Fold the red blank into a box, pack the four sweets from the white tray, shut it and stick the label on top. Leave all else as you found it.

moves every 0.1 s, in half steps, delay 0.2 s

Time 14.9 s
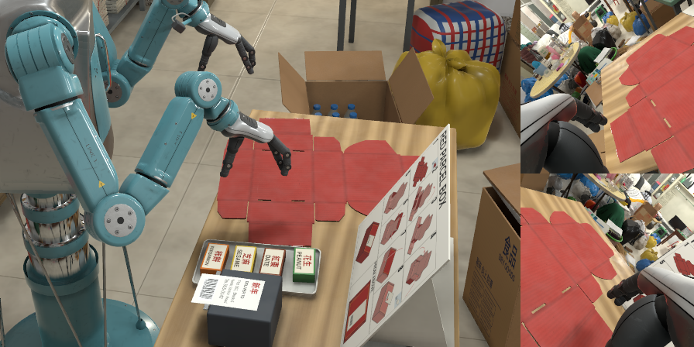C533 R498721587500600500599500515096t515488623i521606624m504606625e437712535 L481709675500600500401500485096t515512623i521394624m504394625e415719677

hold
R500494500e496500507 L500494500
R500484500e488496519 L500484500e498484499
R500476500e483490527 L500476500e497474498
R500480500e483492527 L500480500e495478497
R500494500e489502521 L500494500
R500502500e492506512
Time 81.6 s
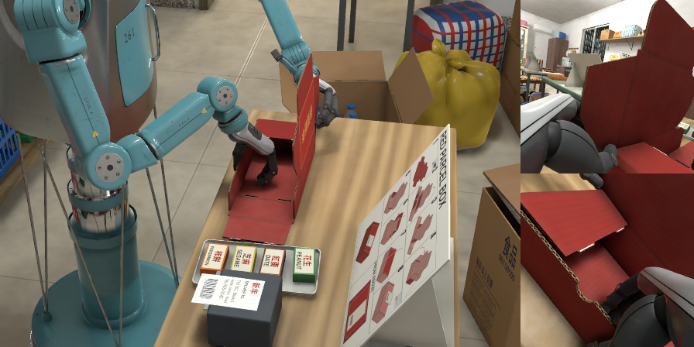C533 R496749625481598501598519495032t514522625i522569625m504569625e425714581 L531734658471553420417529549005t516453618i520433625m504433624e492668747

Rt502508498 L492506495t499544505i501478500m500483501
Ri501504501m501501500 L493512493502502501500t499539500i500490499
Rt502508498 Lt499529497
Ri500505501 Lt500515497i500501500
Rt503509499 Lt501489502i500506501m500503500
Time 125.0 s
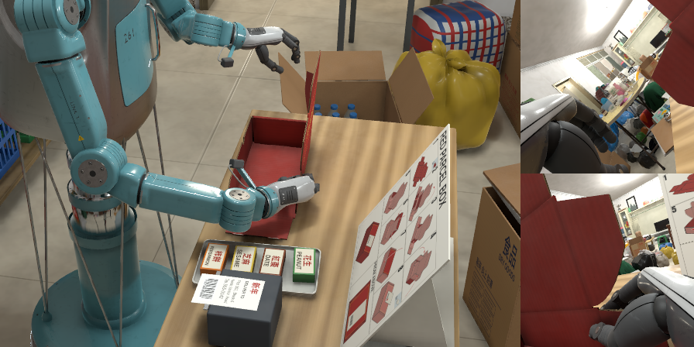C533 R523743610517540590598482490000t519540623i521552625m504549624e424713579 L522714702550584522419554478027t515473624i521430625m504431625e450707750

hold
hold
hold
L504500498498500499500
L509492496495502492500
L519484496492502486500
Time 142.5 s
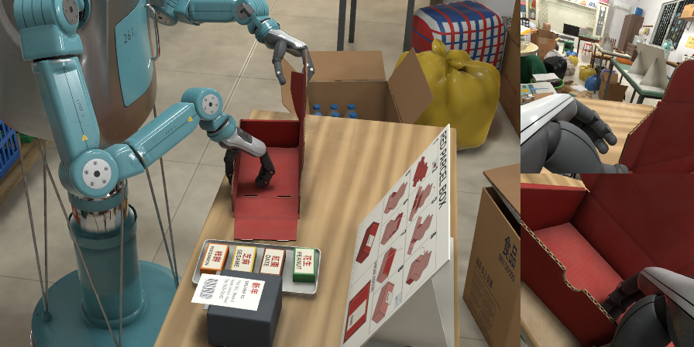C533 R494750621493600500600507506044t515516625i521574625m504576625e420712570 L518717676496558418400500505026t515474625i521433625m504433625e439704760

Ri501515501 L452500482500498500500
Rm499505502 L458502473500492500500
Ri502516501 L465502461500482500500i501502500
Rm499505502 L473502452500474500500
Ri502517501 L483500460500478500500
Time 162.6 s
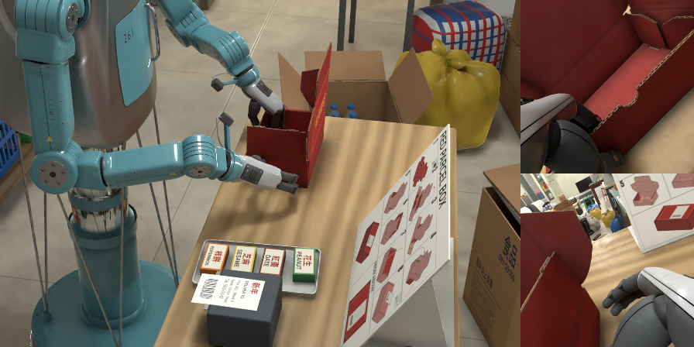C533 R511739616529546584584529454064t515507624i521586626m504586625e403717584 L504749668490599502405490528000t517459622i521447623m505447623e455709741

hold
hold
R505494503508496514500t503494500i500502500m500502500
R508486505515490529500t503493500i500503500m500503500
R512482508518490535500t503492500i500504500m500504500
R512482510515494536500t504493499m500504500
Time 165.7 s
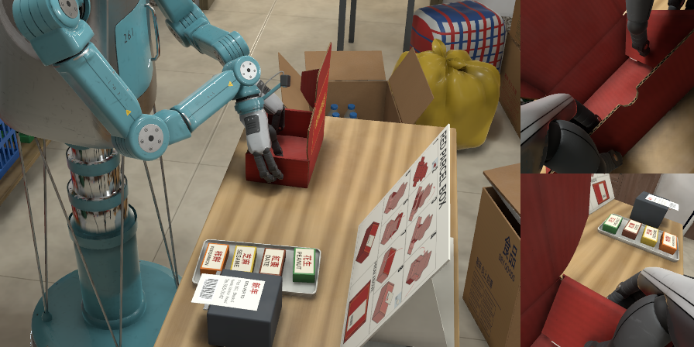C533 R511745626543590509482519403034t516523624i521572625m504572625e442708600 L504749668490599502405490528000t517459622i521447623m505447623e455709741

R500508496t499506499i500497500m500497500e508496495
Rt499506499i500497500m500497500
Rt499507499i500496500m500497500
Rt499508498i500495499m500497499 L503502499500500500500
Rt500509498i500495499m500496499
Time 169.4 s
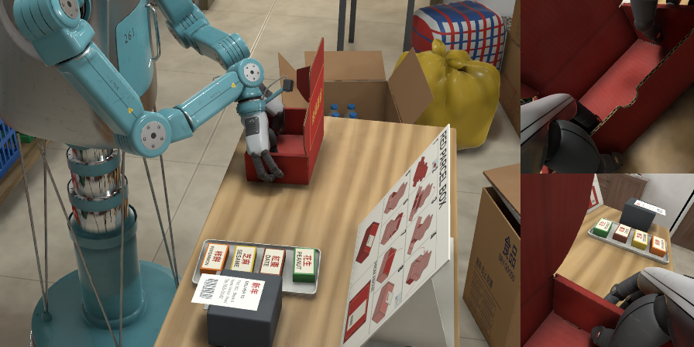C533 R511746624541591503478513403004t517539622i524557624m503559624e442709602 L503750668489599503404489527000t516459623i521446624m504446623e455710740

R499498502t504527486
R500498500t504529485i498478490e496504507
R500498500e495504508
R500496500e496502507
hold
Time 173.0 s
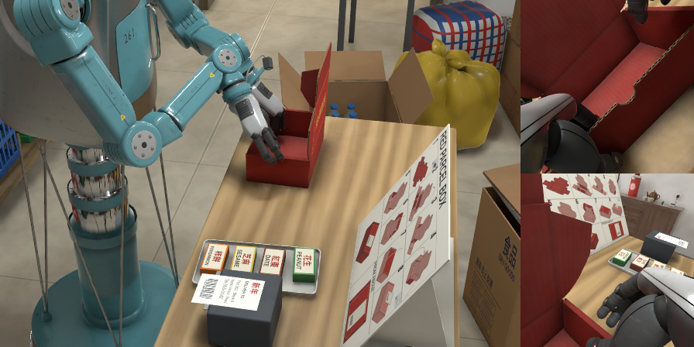C533 R510731624549587508514501401025t515527624i521566625m504567625e438711593 L503750668489599503405489528000t516459622i521446624m504446623e455710740

R499494502485452516500t501509498i499493498m500497499
R499494502485452516500t499494502i500503501m500501501
R499496502485452516500t499496501m500501501
R502496501485452516500m500501501
R500496500485452516500e517478459
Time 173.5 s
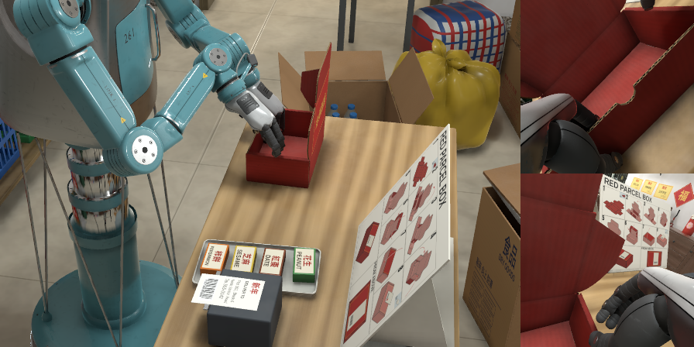C533 R509730625532594512556492418019t515531624i521563625m504565625e440707582 L503750668489599503405489528000t516459622i521446624m504446623e455709740

R499496502485454516500
R501496503485454516500
R501498503485452516500
R501498503485452516500
R498502503486456515500
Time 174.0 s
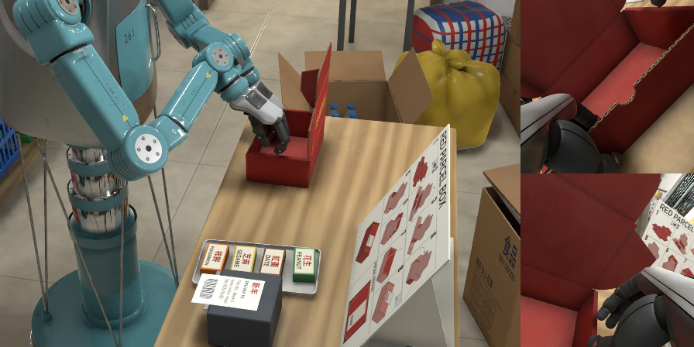C533 R508729625513599507587493451021t515529624i521565625m504565625e444702572 L503750668489599503405489528000t516459622i521446624m504446623e455710740

R498506503487462513500e516476479
R501506503492474509500
hold
R500502500499498502500
hold
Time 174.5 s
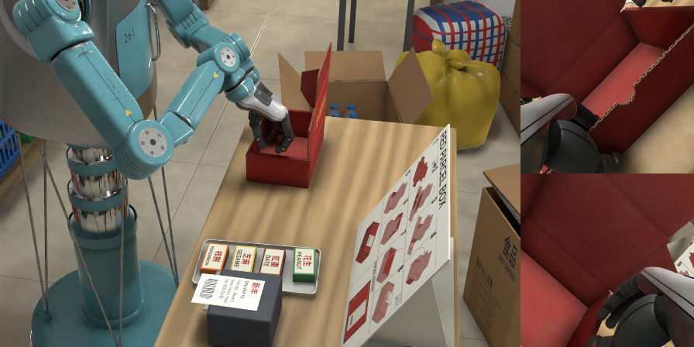C533 R507730625502600500597498478021t515529624i521565625m504565625e447697568 L503750668489599503405489528000t516459622i521446624m504446623e455709740

hold
R502508501
R502516501
R501520498
R501522498
R501524498
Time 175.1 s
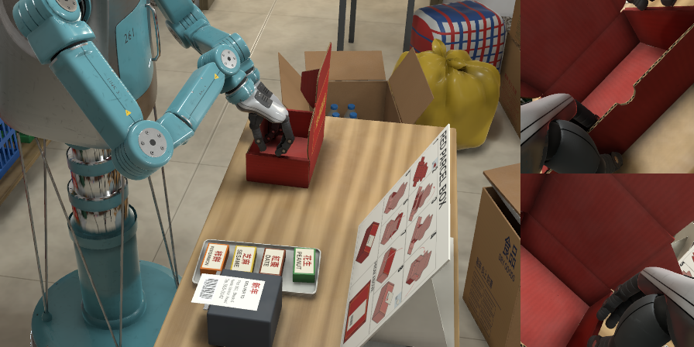C533 R507732625502600500597498478021t515529624i521565625m504565625e446698568 L503750668489599503405489528000t516459622i521446624m504446623e455709740

R502532497
R502532497t501500501
Rt501499501
Rt502504500i500496499m500499500 Lt500492497
Rt502510498i500493498m500497499
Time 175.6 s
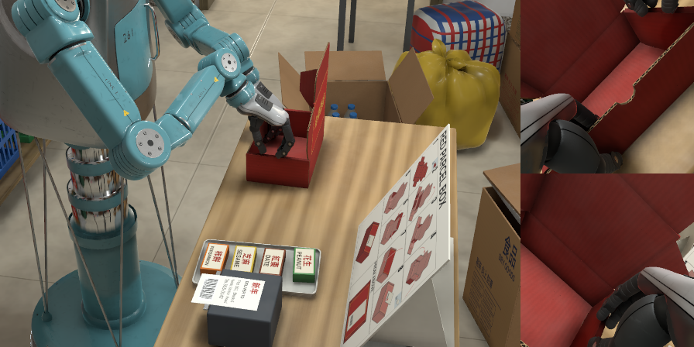C533 R508733626502600500597498478021t514528624i521565625m504564625e446698568 L503750668489599503404489527000t516459622i521446624m504445623e455709740

Rt502514496i500491497m500495498 Lt501491497i499507497
R502506485499500497500t502512497i500495498m500497499 L493518503t502480491i499515493m501506497
R508470469503500495500t502504500i500503501m500502501 L493520503t504469483i498523488m501510495
R514448459518500490500t500493502i500510503m500506502 Lt504468481
R514450452535500489500t500489502i500510502m500506501 L491520504t504467481m500509496
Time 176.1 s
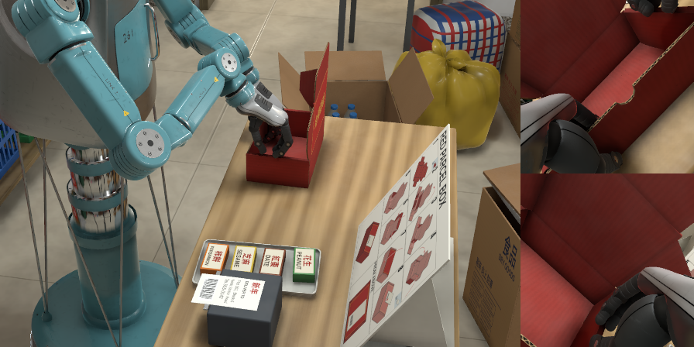C533 R508732624501600500597499478006t515537622i521556623m504561624e446698566 L503750668489599503404489527000t516459622i521447624m505446623e455710740

R516468446547498490500t500492502i500506501e440478419
R517478444551498490500t500496501e432476421 L492522505
R517482447551498490500e430476432 L492524505
R517484447551500490500
R517486447551500490500 L491526504
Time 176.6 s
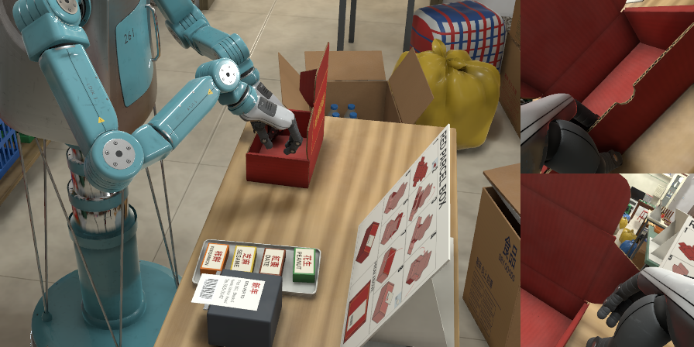C533 R512722611510591540598499478026t515526625i521567625m504567625e431692547 L503750668490599503404489528000t516459622i522447624m504447623e455710740

R519486448551500490500
R536488459547500490500 L491528504
R561494475539500491500
R555500511529500492500
R525502549520500494500
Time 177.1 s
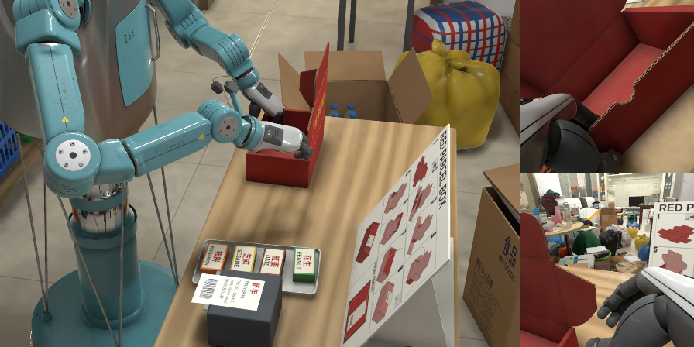C533 R519717601516568572598500478026t515526625i521567625m504567625e423687540 L503750668490599503404490527000t516459622i522447624m504447623e455710740

R480504561511500498500
R447502549
R436502540502506501500
R444502543502512501500
R459504552500518500500
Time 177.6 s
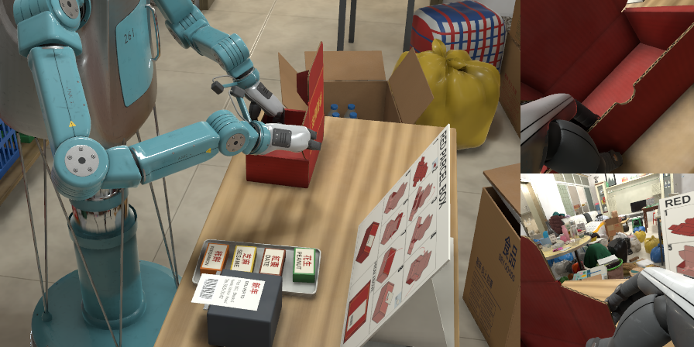C533 R517717612519558580598499478027t515526625i521568625m504568625e419694544 L503750668490599503404490527000t516459622i521447623m504448623e455710740

R474504559500524500500
R487502546502520501500
R497500527502510501500i501497500
Ri501494499
Ri501493499
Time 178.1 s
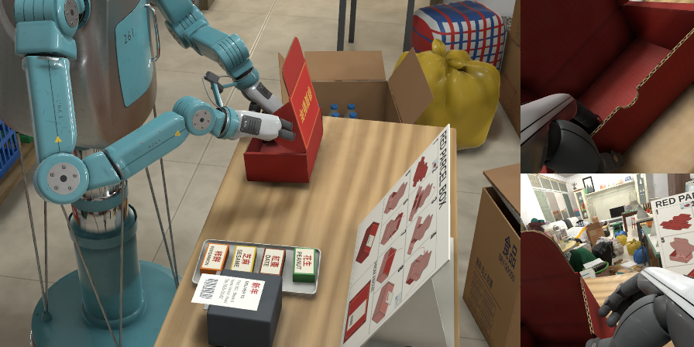C533 R509717622532557575592499461030t515525625i520572626m504567625e410707558 L503750668490599503404490527000t516460623i521448623m504448623e455710740

R501504510t500501499m500501500
R500504507t500499499i501495498m500503500
R501504503499494502500t500500499i501493498m500502500
R501504498499492502500t500496500i501498499m500505501
R503504492501492503500t500498500i501497499m500503500
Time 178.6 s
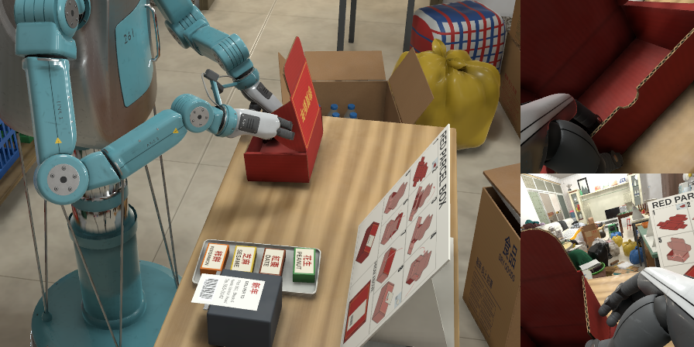C533 R509717622533557575592499460032t515523624i521571625m504569625e410707558 L503750668490599503404490527000t516460623i521448623m504448623e455710740

R504504486502492501500t500495500i501501499m500505500
R508502479500492500500t500497500i500501500
R511502476499490502500i500502500
R513502475499490502500i499501500
R510500480500494500500
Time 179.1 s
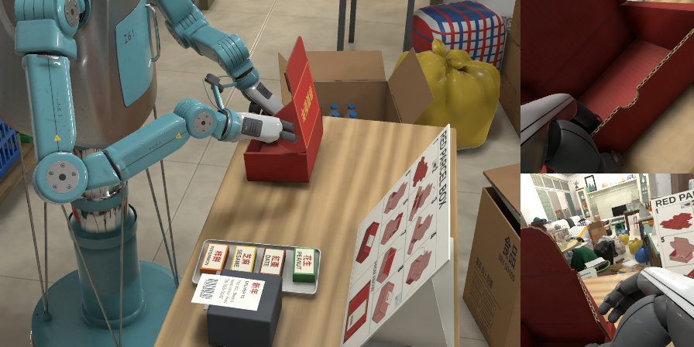C533 R510717618528557577594500466041t515519624i522573625m504575625e412701551 L503750668490599502404490527000t516460623i521448623m504448623e455710740

Ri499501500
hold
hold
hold
hold
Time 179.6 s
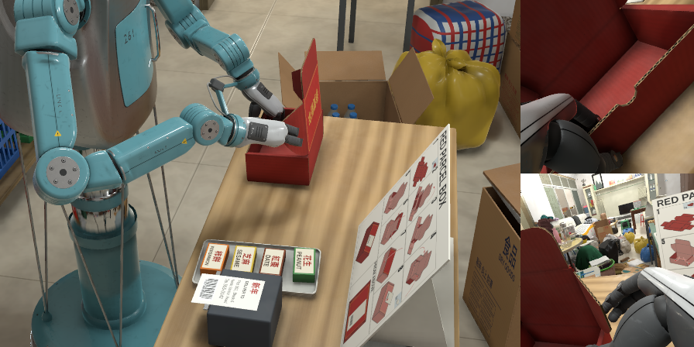C533 R511717615525557578595500470042t515518624i521575625m504575625e413699548 L504750668490599503404489527000t516459623i521448623m504448623e455710740

R503502499
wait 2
R491502513
R481502526e488510511
R479502534500504500500e484522525
R484502537500510500500t500501500i500500501e481534540
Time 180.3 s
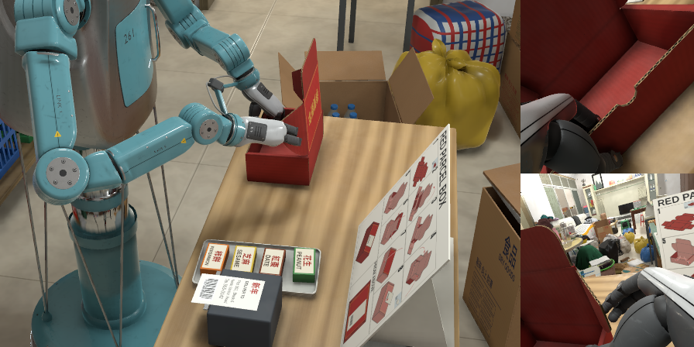C533 R509717618525557578595500470042t515518624i521576625m504575625e412700549 L504750668490599503404489527000t516459623i521448623m504448623e455710740

R490502541500514500500t500505500i500497500m500498500
R499502542500516500500t501508499i500494499m500497499
R506502542502516501500t501508499i500493499
R515500540502514501500t500508498i500493499m500497499
R517502540500514500500t499495501i501500501m500500501
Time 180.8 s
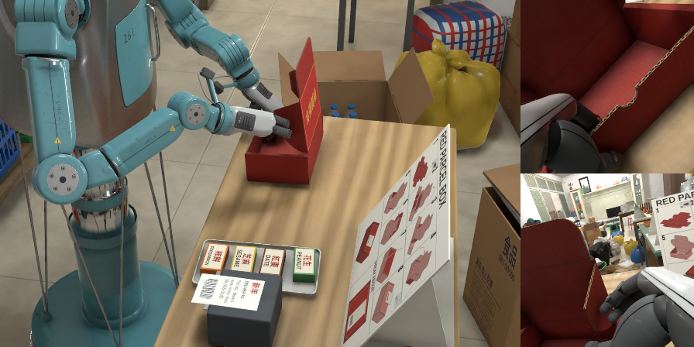C533 R508717628535557574590500457031t516526623i520572625m504573624e409710564 L504750668490599503404489527000t516459623i521448623m504448623e455710740

R520502536500514500500i501502501
R514502523500510500500i501504501
hold
hold
hold
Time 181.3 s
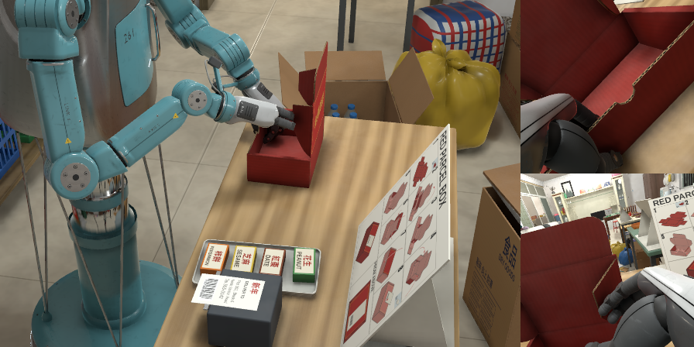C533 R511717634542557571586500450037t515521624i521573625m504573625e410715576 L504750668490599503404489527000t516459622i521448623m504448623e455710740

hold
hold
R503502499
hold
Ri499502500
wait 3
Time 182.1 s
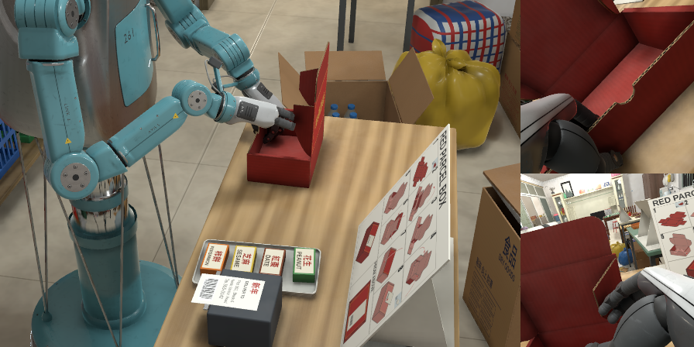C533 R511717634542557571586500450038t515520624i521573625m504573625e410715576 L504750668490599503404489527000t516459622i521448623m504448623e455710740

R519502507499506502500t500502500i500500501m500499500
R534502514499510502500t501505499i500498500m500498499
R540502516500512500500t502518496i500489498m501494498
R540502511500510500500t502525493i500485496m501491498e530504531
R541500507500508500500t503530489i500481494m500489497e537496512
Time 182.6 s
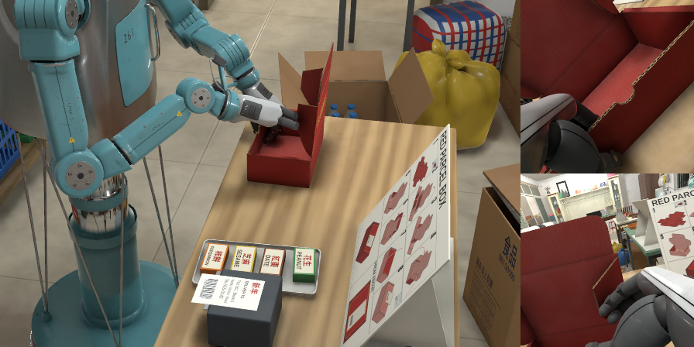C533 R515717635545557569584500446032t515524624i520571625m504571625e414716583 L504750668490599503404489527000t516459622i521448623m504448623e455710740

R540500504500506500500t502521491i500486495m500490497e540492497
R534502503500506500500t498480507i501512504m500505503e536490492
R531502500t498478508i500511504m500510505e531492492
R527502498m500512505e524494496
R521502497m500509502e516496501
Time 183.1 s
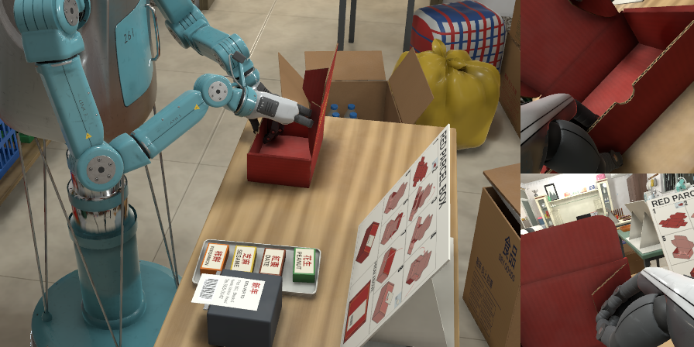C533 R525717637549557565580500440016t515534623i521565625m504564624e423715583 L504750668490599503404489527000t516459622i521448623m504448623e455710740

R514500497t500498500e509498501
Re503498499
hold
hold
R465502495499496502500 L491520506
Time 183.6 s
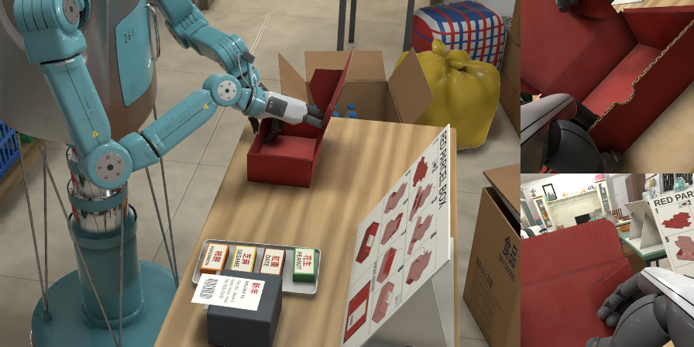C533 R528717636549557565580500440026t515527625i521567626m504568626e426714583 L504750668490599503404489527000t516459622i521448623m504448623e455710740

R428502487496492502500 L491514506
R411500479492486505500m499502501e442496439 L492508505
R413500476488480507500m500498500e456482424 L492500505
R430502477483476513500m500496499 L496494502
R443504478476476515500t500497500i500503500m500499499 L498490499
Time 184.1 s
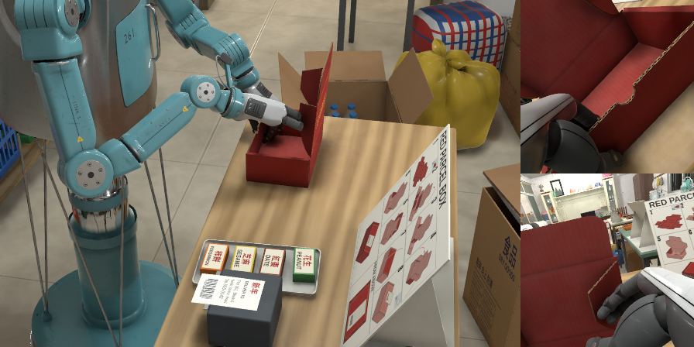C533 R512717632542562566585499447028t515527625i521567626m504571627e415713572 L503750668488599504405488527000t516459622i522447624m504447623e455710740

R460506477468472513500t500492500i500508500m500506499 L506490483500496500500
R472508473462470511500t500486500i500513500m500512500 L513496468500492500500
R477508469456468510500t500483500i500516500m500516500 L517500459500490500500
R478508467454468509500t500484500i500515500m500515500 L518500457500490500500
R479510470455466507500 L516500456500490500500
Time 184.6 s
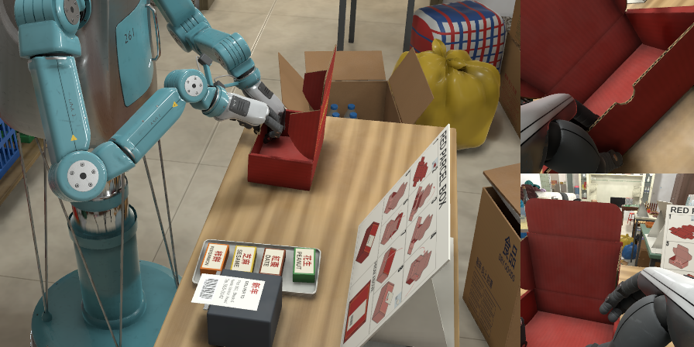C533 R500720625519584551595496470052t515514625i521581626m504581626e419705557 L505749663488599503403487523000t516459622i522447624m504447623e457711733

R480510468455466507500 L516500456500490500500
R482510465456464505500 L515500458500490500500
R484510461459460505500t500497500i500503500m500503500 L515500458500490500500
R490512456465458504500t500492500i500509500m500508500 L515502458500490500500
R497514448470454502500t500490500i500510500m500510500 L516502460500490500500
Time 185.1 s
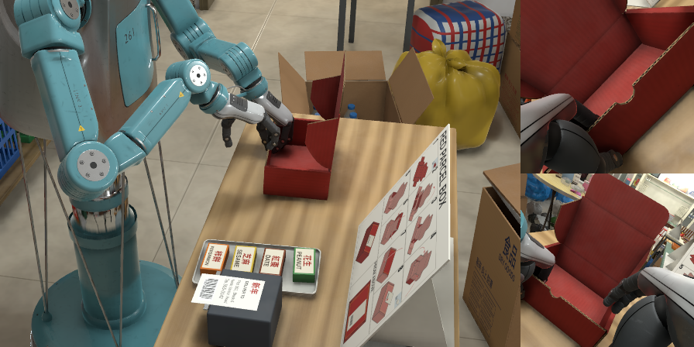C533 R494723613503599513599496509075t515502625i521592626m504592626e426695548 L509748650487599502402487513000t516459622i522447624m504447623e460711719

R509514442479450503500 L509502475
R516512437487446501500 L504500490
R521512433496444500500
R525512431498444499500
R527510427500444500500
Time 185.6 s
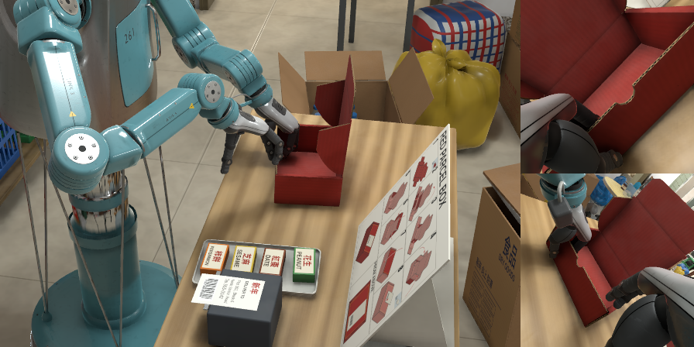C533 R497726598500600500587500550093t515493624i521601626m504601626e424681536 L511749646487599501401487509000t516459622i522447624m504447623e461711713

R528510430500444500500
R528510430500442500500
R528510430500442500500
R528510430500442500500
R527512432500442500500
